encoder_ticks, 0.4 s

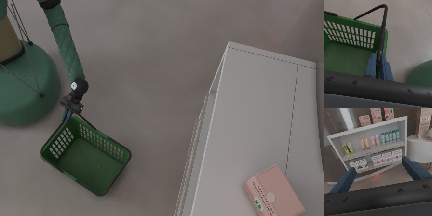R joints 47 67 -38 138 41 -35 -137, 674 -202 1098, 78 62 -11, 62 -78 1, 110. L joints -19 14 -7 101 -122 56 -73, 492 154 338, 36 -67 -65, -89 -46 -1, 10. Torso joints 550. Camera 1340 109 2193, -32 26 -91, 51 86 6
2580,2811,1618,3616,2515,1651,485,110,1833,2206,1970,3201,663,2683,1223,10,550

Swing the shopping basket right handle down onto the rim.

2579,2810,1618,3616,2514,1650,485,110,1824,2188,1957,3132,687,2635,1151,7,551
